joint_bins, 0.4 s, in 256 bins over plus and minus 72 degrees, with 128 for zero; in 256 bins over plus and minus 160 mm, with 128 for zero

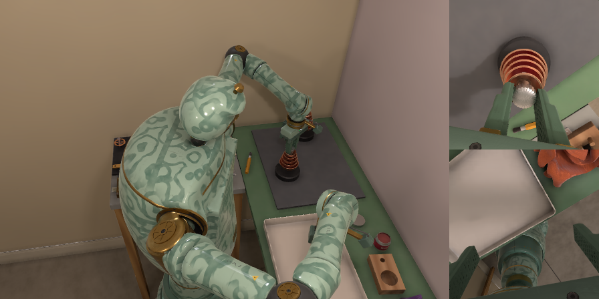R joints 119 33 -107 115 -101 94 -131, 395 -115 263, 0 0 -100, 0 -100 0, 110. L joints 57 95 -66 131 111 -93 -148, 295 409 150, 0 0 -100, -55 -84 0, 25. Torso joints 393. Base. Camera 247 -686 1168, -14 71 -69, 98 19 0

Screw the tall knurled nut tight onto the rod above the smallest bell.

128 128 128 128 128 128 128 255 126 129 129 128 128 129 155 81 128 128 128 128
